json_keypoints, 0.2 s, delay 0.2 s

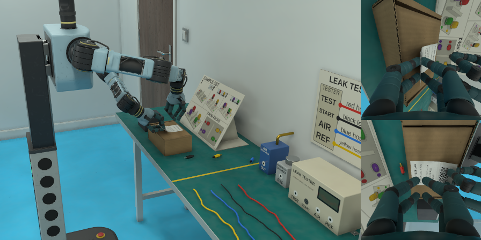R 518 -7 148, 2 17 -98, -100 -2 -2, 3, tips 19 -9 131, 19 10 131, -19 10 131, -19 -10 131. L 444 -10 106, 77 2 -64, 64 3 77, 0, tips 19 6 129, 19 -4 130, -19 -6 129, -19 4 130. Base. Camera -181 -1689 831, 37 86 -36, 92 -39 1
{"right": {"points": [516.0, -28.2, 266.2, 529.9, -7.0, 148.3, 506.9, -7.5, 147.7], "thumb": [18.8, -9.4, 131.0], "index": [18.6, 9.8, 130.8], "middle": [-18.6, 9.9, 131.0], "ring": [-18.6, -9.7, 131.0]}, "left": {"points": [352.0, -12.2, 182.7, 450.3, -9.3, 113.2, 437.5, -9.8, 97.9], "thumb": [18.5, 5.5, 129.1], "index": [18.6, -4.3, 130.1], "middle": [-18.6, -5.8, 129.3], "ring": [-18.6, 4.3, 130.1]}, "base": [0.0, 0.0, 0.000]}

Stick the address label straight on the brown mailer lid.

{"right": {"points": [515.2, -6.8, 226.1, 529.8, 14.7, 108.4, 506.9, 14.3, 107.8], "index": [18.6, 10.3, 131.1], "middle": [-18.6, 10.1, 131.0], "ring": [-18.6, -9.5, 130.9]}, "left": {"points": [361.9, -12.5, 190.0, 450.8, -9.8, 108.9, 436.2, -10.3, 95.3], "thumb": [19.0, -15.6, 115.3], "index": [18.6, 30.1, 102.8], "middle": [-18.6, 25.8, 105.9], "ring": [-18.6, -30.7, 101.8]}, "base": [0.0, -0.1, 0.000]}
